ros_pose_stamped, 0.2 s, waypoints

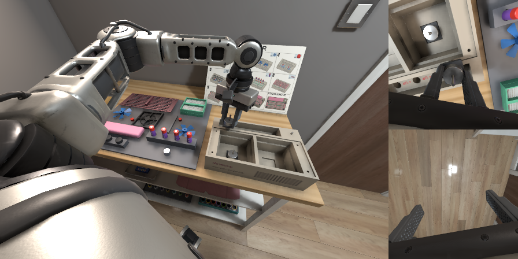R 398 -479 1091, 0 0 -100, 77 64 0, 110. L 458 167 933, 0 0 -100, 11 99 0, 32. Base. Head 37 44. Camera 105 50 1226, 57 44 -69, 61 -79 0
right_pose: {position: {x: 0.3982, y: -0.4791, z: 1.0907}, orientation: {x: -0.423, y: -0.906, z: -0.001, w: 0.001}}
right_gripper: {position: 0.1100}
left_pose: {position: {x: 0.4582, y: 0.1674, z: 0.9328}, orientation: {x: -0.054, y: -0.999, z: -0.001, w: 0.000}}
left_gripper: {position: 0.0322}
base: {forward: 0.0000, left: 0.0000, turn_left: 0.000}
head: {pan: 0.653, tilt: 0.766}

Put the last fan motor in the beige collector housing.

right_pose: {position: {x: 0.3981, y: -0.4792, z: 1.0905}, orientation: {x: -0.423, y: -0.906, z: -0.002, w: 0.001}}
left_pose: {position: {x: 0.4573, y: 0.1078, z: 0.9308}, orientation: {x: -0.054, y: -0.999, z: 0.002, w: 0.000}}
left_gripper: {position: 0.0222}
